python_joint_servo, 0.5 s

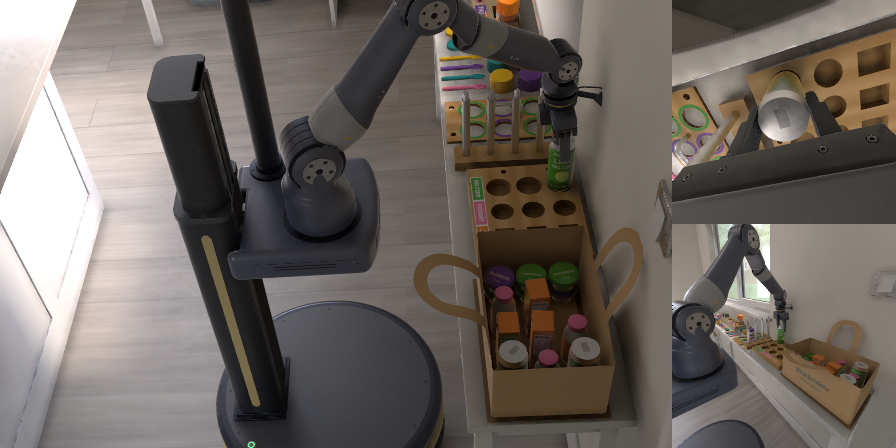R joints -16 46 76 -2 52 17, 571 141 135, 9 0 -100, 0 -100 0, 52. Torso joints 497. Base. Camera 257 -1338 1468, -9 69 -72, 99 2 -11
arm.servo_j([-0.279, 0.804, 1.333, -0.036, 0.913, 0.300])
arm.gripper.move(0.052)
torso.move(0.497)
base.move(0.000, 0.000, 0.000)

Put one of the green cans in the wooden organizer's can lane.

arm.servo_j([-0.282, 0.829, 1.348, -0.046, 0.870, 0.309])
arm.gripper.move(0.048)
